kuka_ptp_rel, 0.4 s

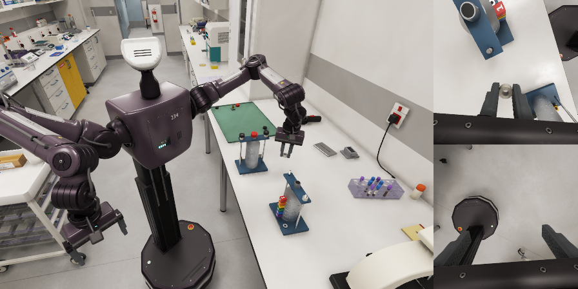R joints 15 133 -9 131 -66 37 130, 323 -378 314, 0 0 -100, 0 -100 0, 110. L joints 138 57 -135 100 -84 23 59, 467 360 283, 0 0 -100, -91 -42 0, 19. Torso joints 861. Base. Camera 786 -397 901, -56 58 -59, 72 69 -1

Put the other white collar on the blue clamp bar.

R: PTP_REL {A1 -0.28, A2 -0.01, A3 0.09, A4 -0.18, A5 0.05, A6 -0.02, A7 -0.04}
L: PTP_REL {A1 -4.17, A2 -5.40, A3 1.85, A4 -4.62, A5 2.28, A6 1.69, A7 1.24}
L: GRIP(13.2)
